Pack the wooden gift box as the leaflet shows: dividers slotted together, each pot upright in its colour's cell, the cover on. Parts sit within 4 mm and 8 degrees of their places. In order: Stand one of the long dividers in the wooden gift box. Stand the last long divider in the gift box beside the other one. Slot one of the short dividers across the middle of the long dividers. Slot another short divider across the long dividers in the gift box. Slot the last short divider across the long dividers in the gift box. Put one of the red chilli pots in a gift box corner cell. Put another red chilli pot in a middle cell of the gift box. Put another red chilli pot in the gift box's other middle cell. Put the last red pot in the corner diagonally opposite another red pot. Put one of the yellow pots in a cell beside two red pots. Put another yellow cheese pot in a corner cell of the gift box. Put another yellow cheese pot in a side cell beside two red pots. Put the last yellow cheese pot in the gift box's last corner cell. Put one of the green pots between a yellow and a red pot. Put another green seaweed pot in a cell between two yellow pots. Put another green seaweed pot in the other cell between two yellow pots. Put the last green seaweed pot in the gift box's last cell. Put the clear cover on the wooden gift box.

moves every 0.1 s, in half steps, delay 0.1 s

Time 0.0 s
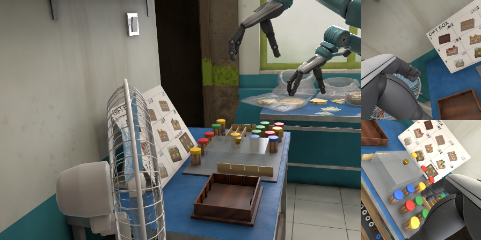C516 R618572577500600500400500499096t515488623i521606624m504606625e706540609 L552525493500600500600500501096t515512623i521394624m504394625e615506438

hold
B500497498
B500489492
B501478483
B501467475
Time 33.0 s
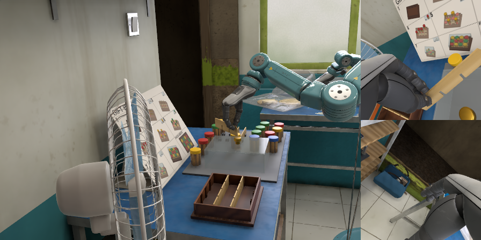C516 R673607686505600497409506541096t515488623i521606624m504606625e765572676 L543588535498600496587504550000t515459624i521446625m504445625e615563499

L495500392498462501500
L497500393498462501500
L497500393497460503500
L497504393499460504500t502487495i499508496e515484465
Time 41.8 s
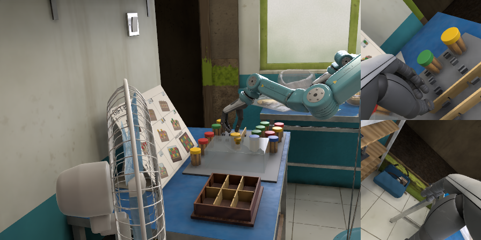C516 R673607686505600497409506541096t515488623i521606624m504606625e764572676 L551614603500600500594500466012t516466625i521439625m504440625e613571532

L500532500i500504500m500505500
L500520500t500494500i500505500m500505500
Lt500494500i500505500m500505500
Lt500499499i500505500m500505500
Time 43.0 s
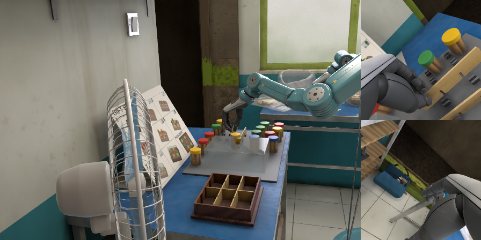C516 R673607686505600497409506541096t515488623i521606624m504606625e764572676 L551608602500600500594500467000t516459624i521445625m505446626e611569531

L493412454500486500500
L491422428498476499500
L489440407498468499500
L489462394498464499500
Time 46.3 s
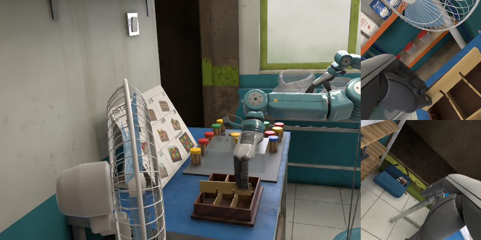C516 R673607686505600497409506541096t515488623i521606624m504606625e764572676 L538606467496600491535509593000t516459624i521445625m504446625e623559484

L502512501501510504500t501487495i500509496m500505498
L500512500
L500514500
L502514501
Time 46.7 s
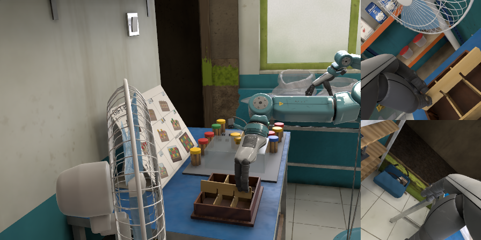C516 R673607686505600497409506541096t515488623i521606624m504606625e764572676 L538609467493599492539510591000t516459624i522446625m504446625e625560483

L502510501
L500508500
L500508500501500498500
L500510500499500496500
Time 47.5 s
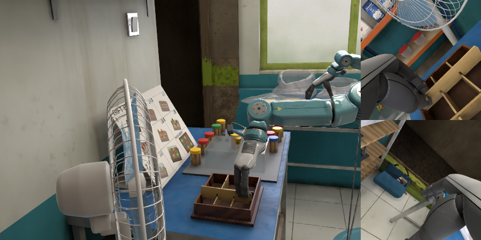C516 R673607686505600497409506541096t515488623i521606624m504606625e764572676 L538613467495600492540509591000t516459624i522446625m504446625e624561484

hold
L500502500499500496500
L500506500498500493500
L500516500497500495500
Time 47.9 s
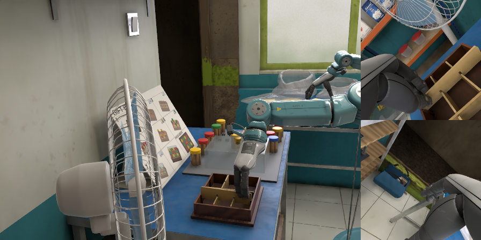C516 R673607686505600497409506541096t515488623i521606624m504606625e764572676 L538613467498600491540509591000t516459624i522446625m504446625e623561485

L500522500
L500524500
L500520500
L500512500
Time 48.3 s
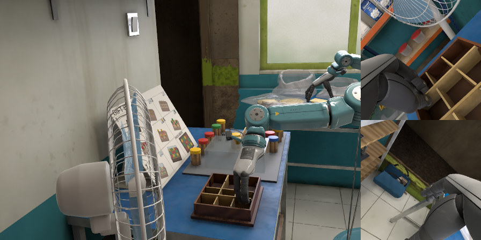C516 R673607686505600497409506541096t515488623i521606624m504606625e764572676 L538618467498600491540509591000t516459624i522446625m504446625e622562487

L500506500
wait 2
L500502500t501493498i499505498m500502499
Lt501500500i500500501m500501500
Lt500501500i500499500m500499500
Lt500501500i500498500m500498500
Lt500502499i500498499m500497499
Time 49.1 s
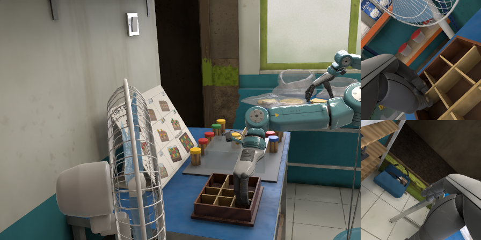C516 R673607686505600497409506541096t515488623i521606624m504606625e764572676 L538618467498600491540509591001t516461625i522444625m504445626e622562487

L500498500t500502500i500497500m500497500
L500478500t500507500i500494500m500495500
L501456504500502500500t499505500i500496500
L503430518500506500500i500498500e506474473
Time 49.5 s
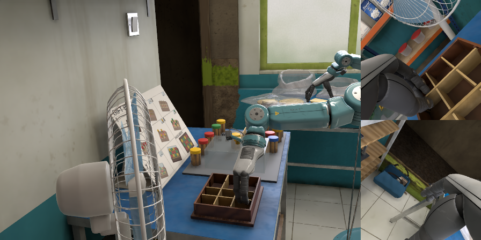C516 R673607686505600497409506541096t515488623i521606624m504606625e764572676 L538614467498600491540509591011t516466625i521439625m504440625e623561486

L508414536501512498500
L512420564502520499500
L515438586502528499500
L517458601503534497500
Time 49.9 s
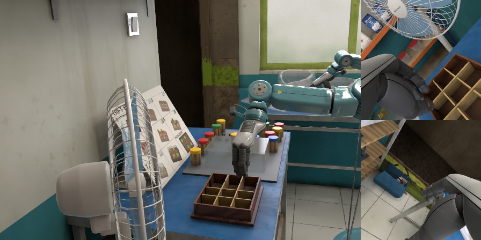C516 R673607686505600497409506541096t515488623i521606624m504606625e764572676 L540598480497600492553509585013t515467624i521439625m504439625e625557481

L518472610503536497500
L519486615502538499500
L519494615502538499500e494512513
L521500615502538499500e490512518
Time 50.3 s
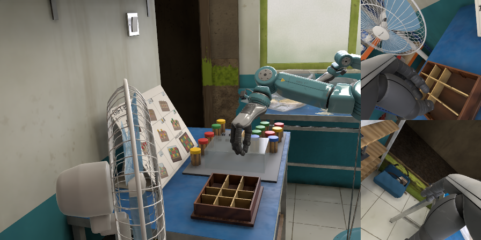C516 R673607686505600497409506541096t515488623i521606624m504606625e764572676 L544594503496600494574507567013t515467624i521439625m504439625e625559482

L519500615502536499500
L519498615502536499500
L519500615502538499500
L519500615502538501500
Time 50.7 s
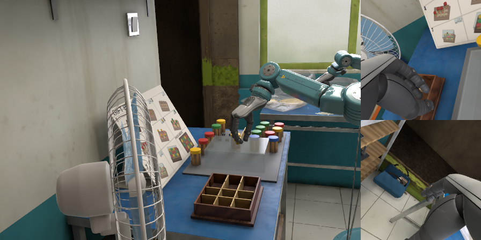C516 R673607686505600498409506541096t515488623i521606624m504606625e764572676 L548594528495600496589506545013t515467624i521439625m504439625e622563488

L519500615502538501500
L520500613502538501500
L518500612502536501500e482512547
L519500615502536501500
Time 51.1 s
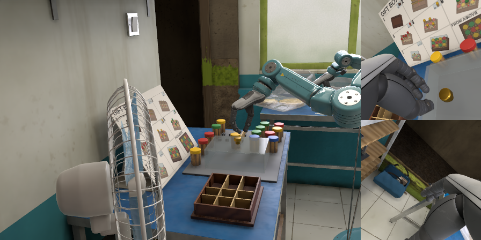C516 R673607686505600498409506541096t515488623i521606624m504606625e764572676 L552594552494600498598506519013t515467624i521439625m504439625e618567498

L519502615502538501500
L520504613502538501500
L520508611502536501500
L518516610501536502500
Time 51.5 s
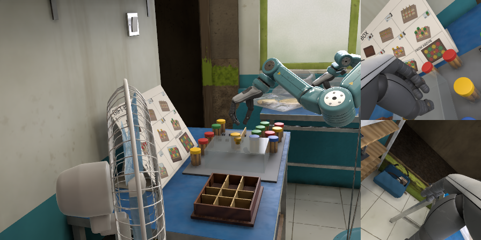C516 R673607686505600498409506541096t515488623i521606624m504606625e764572676 L556595576493600500599507492013t515467624i521439625m504439625e615569511

L519528608501536502500
L516548597501532502500e500512548
L513562579501526502500
L508564549502516501500
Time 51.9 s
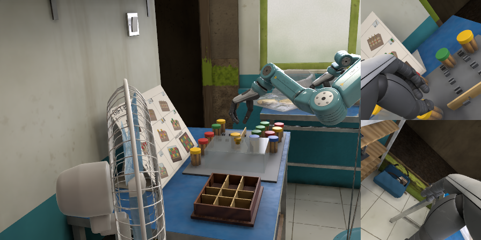C516 R673607686505600497409506541096t515488623i521606624m504606625e764572676 L559604597492600502595508470013t515467624i521439625m504439625e614572522

L506556523502508501500
L503534505
L500512500
hold
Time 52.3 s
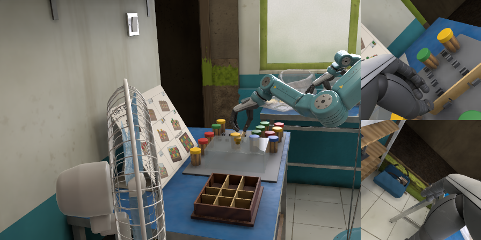C516 R673607686505600497409506541096t515488623i521606624m504606625e764572676 L559611600492600503594509466013t515467624i521439625m504439625e616574524

hold
hold
L500518500
L500534500t500497500i500502500m500503500
L500538500t500495500i500504500m500505500
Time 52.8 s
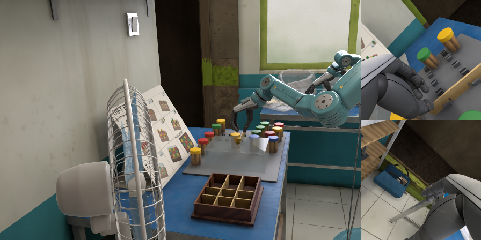C516 R673607686505600497409506541096t515488623i521606624m504606625e764572676 L559614600492600503594509466013t515467624i521439625m504439625e617576524

L498530499t500495500i500504500m500505500
L500518500t500495500i500504500m500505500
Lt500495500i500505500m500505500
Lt500495500m500505500
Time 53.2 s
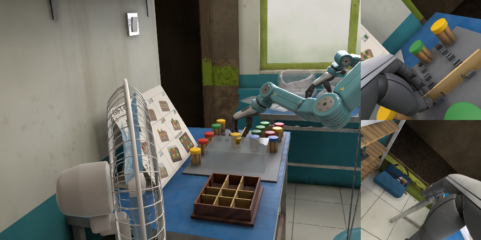C516 R673607686505600497409506541096t515488623i521606624m504606625e764572676 L559619600492600503594509467003t515462624i521443625m504445625e618577524

Lt500501500i500505500m500500499
Lt500495498i499502499m500502498
L500498500t501489496i499504498m501504498
L500482500t502484494i499506496m501505498
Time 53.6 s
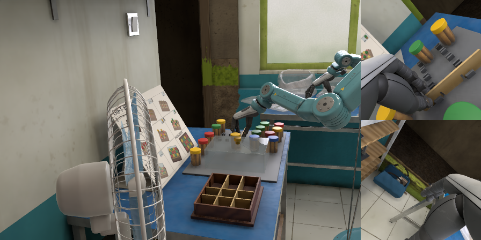C516 R673607686505600497409506541096t515488623i521606624m504606625e764572676 L559619600492600503594509466000t515461625i521447626m504446625e618577524

L500462500
L498446499i499507497
L499438496
L497422482501494498500t501488496m500506498e478474489
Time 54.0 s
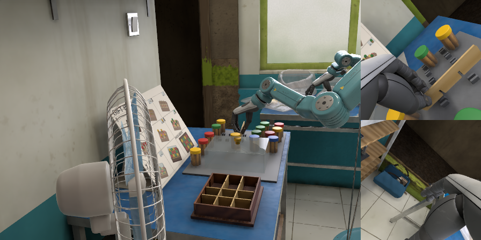C516 R673607686505600497409506541096t515488623i521606624m504606625e764572676 L559610600491600503594509466000t515459624i521446625m504446625e616574523

L496414465501486498500e476470484
L491420441501474498500
L489438421499468498500
L488458410499464498500
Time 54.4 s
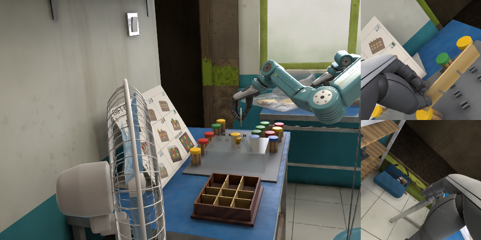C516 R673607686505600497409506541096t515488623i521606624m504606625e764572676 L558594590492600503597508479000t515460624i520446625m504447626e613569518

L487474406499462498500
L487488406499460498500
L487496406499462498500
L487500406498462499500
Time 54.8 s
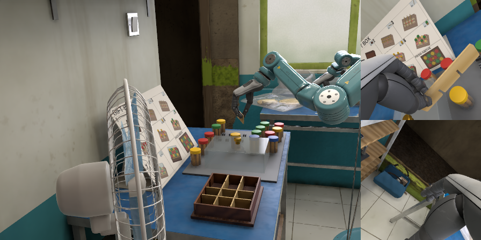C516 R673607686505600497409506541096t515488623i521606624m504606625e765572676 L556589571493600500600507507000t515460624i520446625m504447626e614568509

L487500406498462499500e509490457
L486500408500462500500
L486500408500462500500
L489500407498462499500
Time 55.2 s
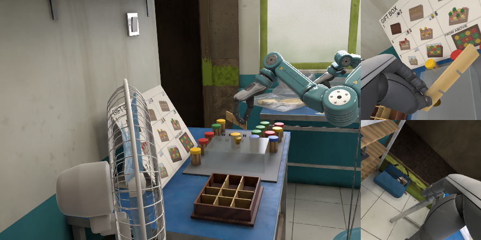C516 R673607686505600497409506541096t515488623i521606624m504606625e765572676 L553589551494600499594506534000t515460624i520446625m504447626e617567500

L489500407498462499500
L487502406498462499500
L486500408498462499500
L486500408498462499500e507484471
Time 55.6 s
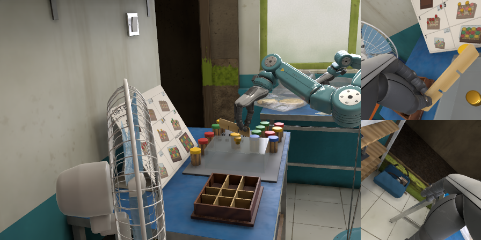C516 R673607686505600497409506541096t515488623i521606624m504606625e765572676 L551589531495600496581506558000t515460624i520446625m504447626e620565494

L486500408498462501500
L487504406498462501500
L489508407499462502500t500487495i500508497m500504497
L489516407499462502500
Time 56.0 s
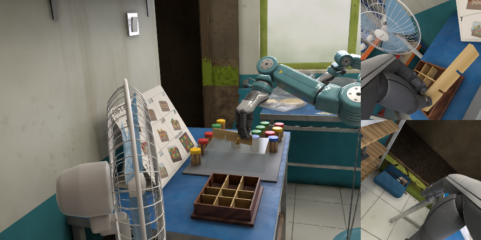C516 R673607686505600497409506541096t515488623i521606624m504606625e765572676 L549589513496600494564507576000t515460624i520446625m504447626e621563489

L488526409498462501500
L488548417498466501500
L490566432498472501500
L494566458498482501500
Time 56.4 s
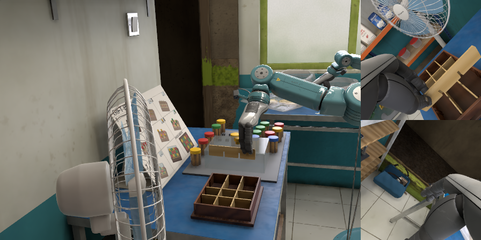C516 R673607686505600497409506541096t515488623i521606624m504606625e765572676 L546597492497600493539508592000t515459624i521446625m504447625e623563487

L497554482e505510504
L501532496
L501510498500500500500
L500500500
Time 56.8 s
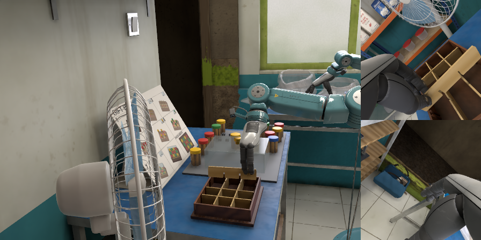C516 R673607686505600497409506541096t515488623i521606624m504606625e764572676 L546606488497600492534509594000t515459624i521446625m504447625e624565488

hold
hold
hold
L499504502499506502500
L501510504497512503500
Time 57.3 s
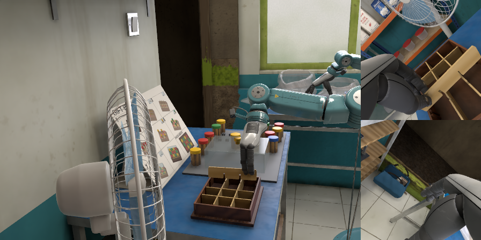C516 R673607686505600497409506541096t515488623i521606624m504606625e764572676 L546606488497600492534509594000t515459624i521446625m504447625e624565488

L501510502498512501500
L502512501499510502500
L500512500
L500514500
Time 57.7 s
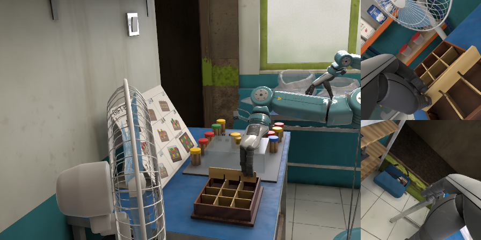C516 R673607686505600497409506541096t515488623i521606624m504606625e764572676 L546609488495599491541510590000t515459624i521446625m504447625e626565486

L500510500
L502508501499500498500
L502508501
L500510500499500498500
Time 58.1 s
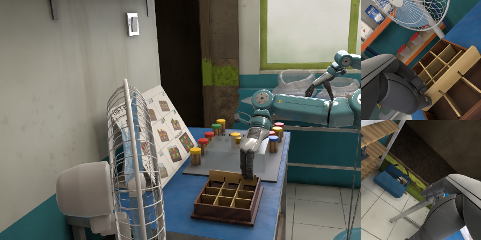C516 R673607686505600497409506541096t515488623i521606624m504606625e764572676 L546611489495599491542511590000t515459624i521446625m504447625e626566487

L498510499499500498500
L498510501
hold
hold
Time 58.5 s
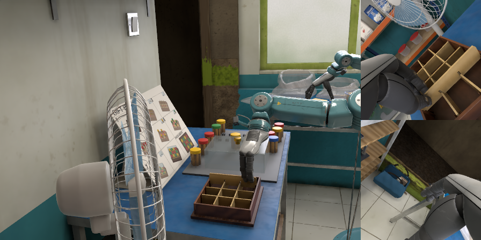C516 R673607686505600497409506541096t515488623i521606624m504606625e764572676 L546613489497599490542511590000t515459624i521446625m504447625e626567488

hold
L502514499
L502526499
L502528499
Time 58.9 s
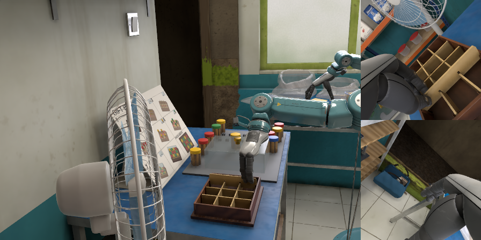C516 R673607686505600497409506541096t515488623i521606624m504606625e764572676 L546615488497599490542511590000t515459624i521446625m504447625e626568488

L500522500
L500514500t499488496m500504499
hold
hold
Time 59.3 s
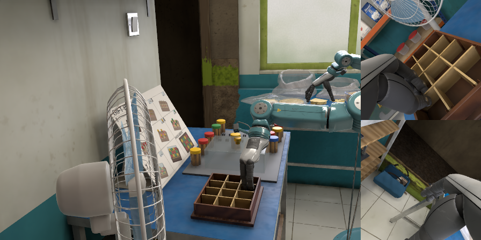C516 R673607686505600497409506541096t515488623i521606624m504606625e764572676 L546618488496599490542511590000t515459624i521446625m503447626e627568489

Lt500494498i500504499m501502499
L502502501t501500500i500501500m500500499
Lt500501500i500499500m500499500
Lt500502500i500499500m500498500
Lt500502500i500498500m500498500
L500498500t500503500i500497500m500497500
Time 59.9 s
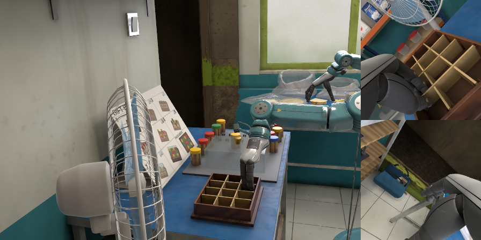C516 R673607686505600497409506541096t515488623i521606624m504606625e764572676 L546619488497599490542511590002t515461624i521444626m504445626e627569489

L500482500t500505500i500495500m500495500
L500462500i500497500
L500438500i500498500
L498422499t500502500
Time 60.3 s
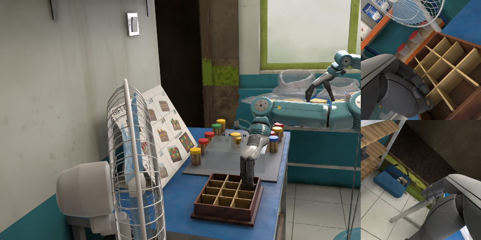C516 R673607686505600497409506541096t515488623i521606624m504606625e764572676 L546613489497599490542511590011t515466624i521440626m504440626e626566487

L498430499e488472486
L500448500
L500472500
hold
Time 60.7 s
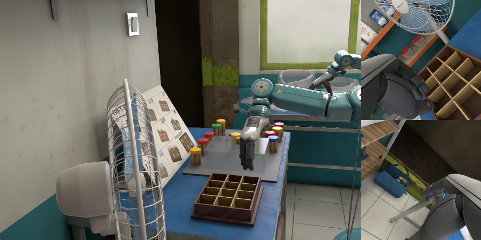C516 R673607686505600497409506541096t515488623i521606624m504606625e764572676 L546600489496599490542511590012t515467624i521439625m504440626e625562485

hold
hold
Lt500501500i500498500m500500499
Lt499511502i499487503m501508493
Lt499526502i497471502m502518476
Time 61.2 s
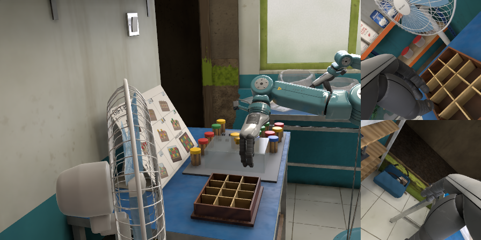C516 R673607686505600497409506541096t515488623i521606624m504606625e764572676 L546600488497599490542511590016t515469625i521436626m504441624e624562485

Lt500538500i496462499m502517460
Lt501535497i495468496m502508460
Lm501501476
hold
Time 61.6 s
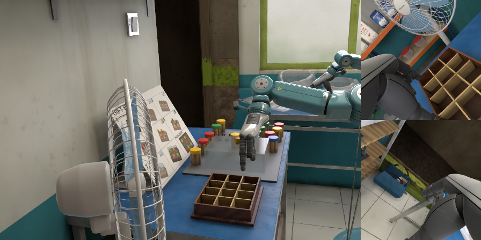C516 R673607686505600497409506541096t515488623i521606624m504606625e764572676 L546600488497599490542511590067t515509624i516397624m506457579e624562485

Lm500499496
Lm500499497
hold
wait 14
L500484506500502500500t500490501i500512502
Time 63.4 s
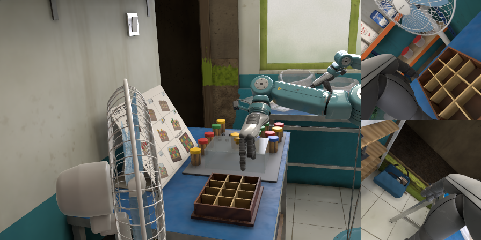C516 R673607686505600497409506541096t515488623i521606624m504606625e764572676 L546600488497599490542511590071t515512623i515394623m506457575e624562485

L497468518501506498500t500485501i500518502
L491468550501516498500t500485501i500517501
L485482583501528496500t500488500i500513500
L482490601501534496500t500488500i500505500
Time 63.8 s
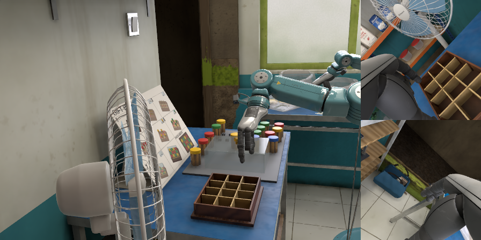C516 R673607686505600498409506541096t515488623i521606624m504606625e764572676 L545595496497600491549510587048t515497624i515412625m506457575e621562488

L480494607503536497500t500494500i500506500
L479496609503538497500t500495500
L479498609503538497500t500499500i500503500
L480500607503538497500t500494500i500506500m500500498
